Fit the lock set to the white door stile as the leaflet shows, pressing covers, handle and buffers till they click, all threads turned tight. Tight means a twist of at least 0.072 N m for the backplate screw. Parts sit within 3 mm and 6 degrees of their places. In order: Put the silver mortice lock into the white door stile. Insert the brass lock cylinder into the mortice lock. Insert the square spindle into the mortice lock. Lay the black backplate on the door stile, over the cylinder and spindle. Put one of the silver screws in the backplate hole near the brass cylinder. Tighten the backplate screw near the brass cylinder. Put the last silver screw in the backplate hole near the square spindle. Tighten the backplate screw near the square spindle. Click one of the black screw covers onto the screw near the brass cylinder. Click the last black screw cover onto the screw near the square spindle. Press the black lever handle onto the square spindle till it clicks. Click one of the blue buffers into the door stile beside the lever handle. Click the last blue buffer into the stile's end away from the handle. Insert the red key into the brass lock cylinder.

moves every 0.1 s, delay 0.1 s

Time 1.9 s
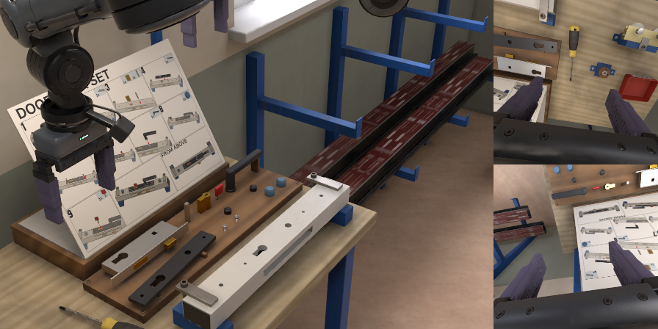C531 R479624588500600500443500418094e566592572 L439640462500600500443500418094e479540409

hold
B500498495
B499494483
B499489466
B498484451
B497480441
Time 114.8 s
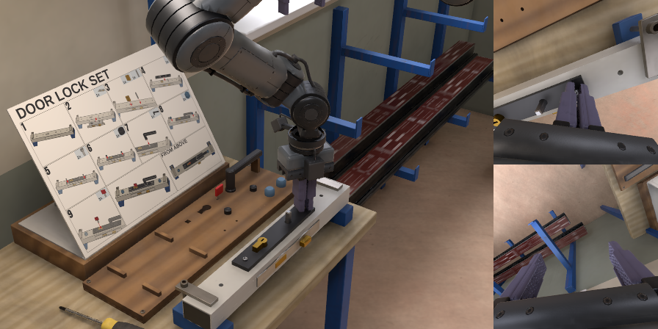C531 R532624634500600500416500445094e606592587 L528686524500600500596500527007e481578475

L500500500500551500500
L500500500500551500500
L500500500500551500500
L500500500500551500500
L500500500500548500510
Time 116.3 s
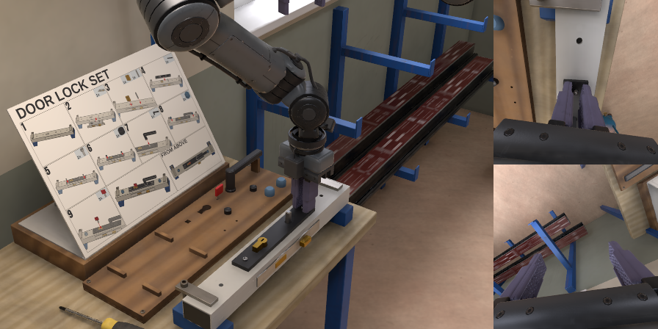C531 R532624634500600500416500445094e606592587 L528686524500600500580500440014e477573483

L500500500500449500500
L499500500500448500500
L500500500500448500500
L500500500500449500500
L500500500500449500500
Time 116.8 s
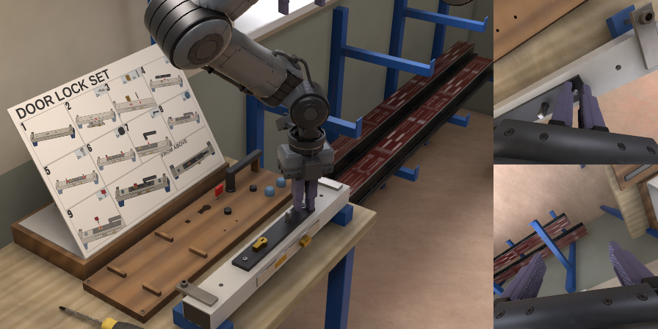C531 R532624634500600500416500445094e606592587 L528686524500600500594500534014e481577476

L500500500500449500500
L500500500500449500500
L500500500500449500500
L500500500500449500500
L501500500500448500500e509506491
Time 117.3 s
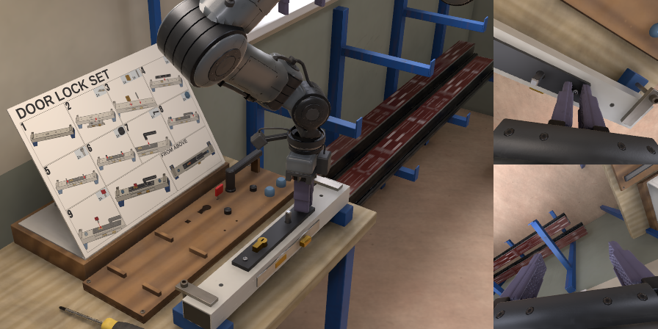C531 R532624634500600500416500445094e606592587 L528686524500600500523500597014e486580468

L500500500499449500500
L499500501500449500500
L500501500500449501500
L501500500500449500500
L501500500500449500500
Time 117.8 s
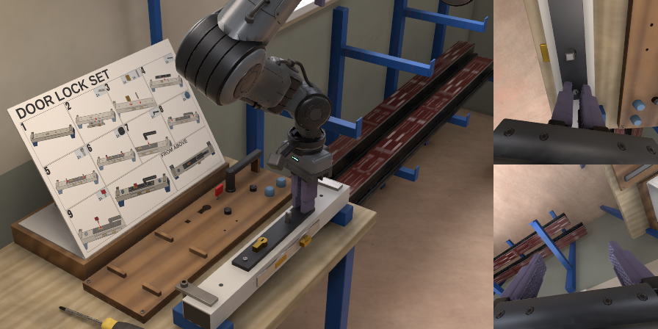C531 R532624634500600500416500445094e606592587 L528686525500600500431500572014e492584462

L500500500500448500500
L500500500500448500500
L500500500500449500500
L500500500500449500500
L500500500500449500500
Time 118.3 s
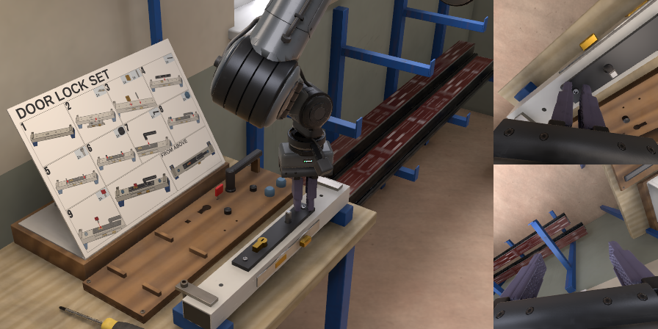C531 R532624634500600500416500445094e606592587 L528686525500600500402500481014e503588454

L500500500500449500500
L500500500500449500500
L500500500500449500500
L500500501500449501500e540507492
L500500500499449501500
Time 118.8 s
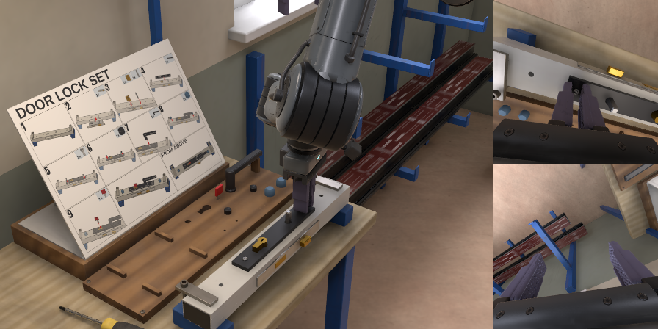C531 R532624634500600500416500445094e606592587 L528686524501600500463500407014e523593447

L500500500500449500500e542505496
L501500500500450500500
L500500501500450501500
L500500501500449501500e534500502
L500499501500449501500
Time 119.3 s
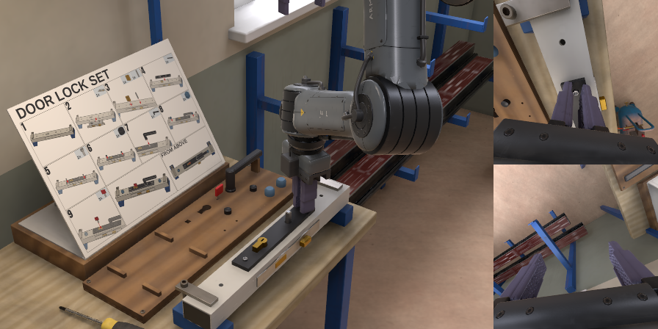C531 R532624634500600500416500445094e606592587 L528686524500600500557499418014e547596446

L500499501500450501500
L500500500500454500500
L500500500500472500500
L500500500500491501500
hold
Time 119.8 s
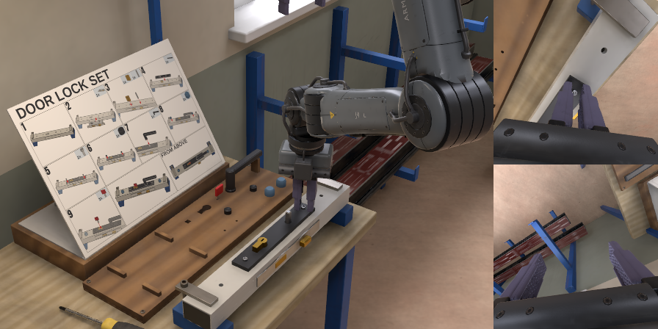C531 R532624634500600500416500445094e606592587 L528686525501600500598499480014e564596450

L499500500500501500486
hold
hold
hold
hold
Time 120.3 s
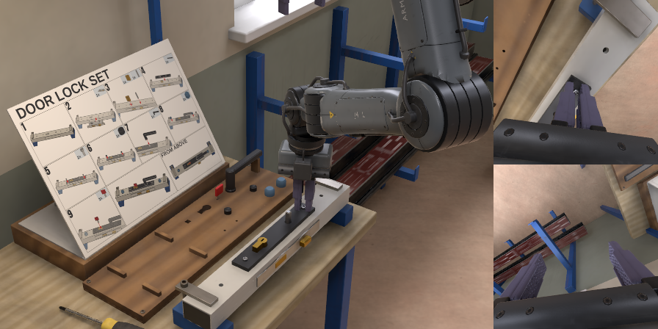C531 R532624634500600500416500445094e606592587 L528686524500600500598500479008e564596449

hold
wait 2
L500500500500522500500
L500500500501544500500e473500490
L500500500501551500500
L500500501500551500500
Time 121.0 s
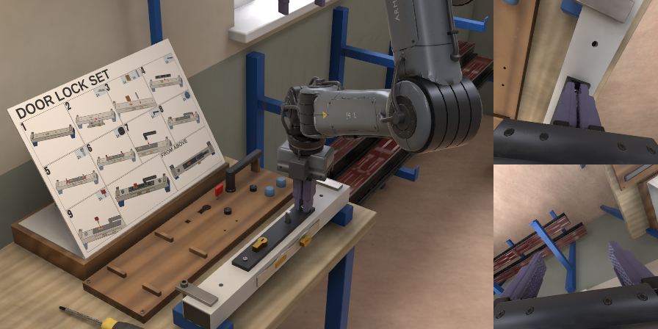C531 R532624634500600500416500445094e606592587 L528686524500600500586500448007e558596447

L500500501500552501500
L500500501500552501500e456498496
L500500501500552500500
L500500501500552500500e454495503
L500500501500551500500
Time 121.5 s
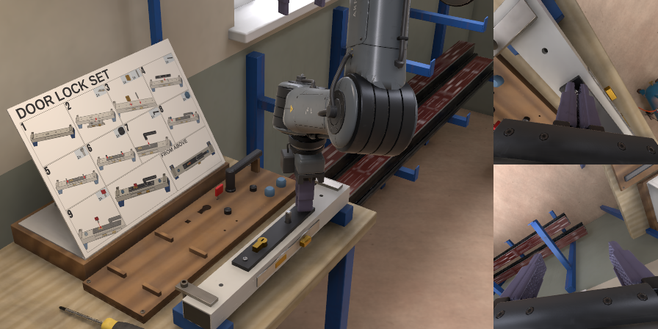C531 R532624633500600500416500445094e606592587 L528686524500600500503500400007e537595445

L500500501500551500500
L500500502500552500500
L500500502500552500500
L500500502501551499500
L500500502501551499500
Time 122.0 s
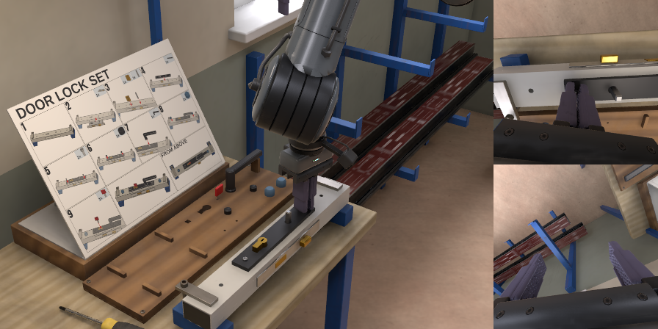C531 R532624633500600500416500445094e606592587 L528686524500600499418499443007e514591450

L500500502500552500500
L500500502500552500500
L500500502501551500500
L500500502501551500500
L500500502500552500500
